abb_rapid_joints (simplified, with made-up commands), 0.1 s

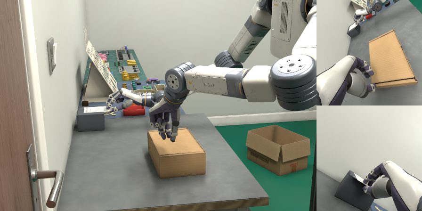R joints 21 31 -28 53 40 28 1, 700 -380 79, 84 2 -54, 54 2 84, 3, tips 15 37 125, 24 55 126, 7 55 126, -10 40 66, -22 39 59. L joints 53 47 -71 101 74 -53 -18, 510 134 135, -2 5 -100, -42 91 5, 20, tips 15 -29 125, 23 -64 125, 6 -65 126, -10 -40 66, -22 -39 60. Torso joints 810. Base. Camera 644 1303 582, -8 -95 -28, -100 9 -2
T_ROB_R: MoveAbsJ [21.3,31.2,-28.4,53.3,39.5,27.8,1.2], v10, fine, tool0;
T_ROB_R: g_MoveTo 2.7;
T_ROB_R: Set_thumb [15.1,37.4,125.3];
T_ROB_R: Set_index [23.9,54.8,126.2];
T_ROB_R: Set_middle [6.5,55.4,126.0];
T_ROB_R: Set_ring [-10.2,40.1,65.9];
T_ROB_R: Set_little [-21.6,39.0,59.4];
T_ROB_L: MoveAbsJ [53.0,47.0,-71.0,101.2,74.3,-53.1,-18.1], v10, fine, tool0;
T_ROB_L: g_MoveTo 20.4;
T_ROB_L: Set_thumb [14.8,-29.2,124.6];
T_ROB_L: Set_index [23.5,-64.5,125.5];
T_ROB_L: Set_middle [5.9,-64.7,125.6];
T_ROB_L: Set_ring [-9.8,-40.2,66.0];
T_ROB_L: Set_little [-21.6,-39.1,59.5];
Set_torso [809.8];
Set_base [0.0,0.0,0.0];

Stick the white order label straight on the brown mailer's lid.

T_ROB_R: MoveAbsJ [21.6,31.1,-28.6,52.9,39.4,27.8,1.3], v20, fine, tool0;
T_ROB_R: g_MoveTo 0.0;
T_ROB_R: Set_thumb [15.6,44.4,122.3];
T_ROB_R: Set_index [23.4,51.8,124.3];
T_ROB_R: Set_middle [6.0,52.9,124.1];
T_ROB_R: Set_ring [-9.8,40.2,65.6];
T_ROB_R: Set_little [-21.1,39.0,58.4];
T_ROB_L: MoveAbsJ [53.1,46.9,-71.0,101.0,74.3,-53.2,-18.2], v10, fine, tool0;
T_ROB_L: g_MoveTo 20.9;
T_ROB_L: Set_thumb [15.0,-28.7,124.7];
T_ROB_L: Set_index [23.5,-64.9,125.9];
T_ROB_L: Set_middle [5.9,-64.9,125.6];
T_ROB_L: Set_ring [-9.9,-40.1,66.6];
T_ROB_L: Set_little [-20.6,-39.1,60.1];
Set_base [0.0,-0.1,0.0];
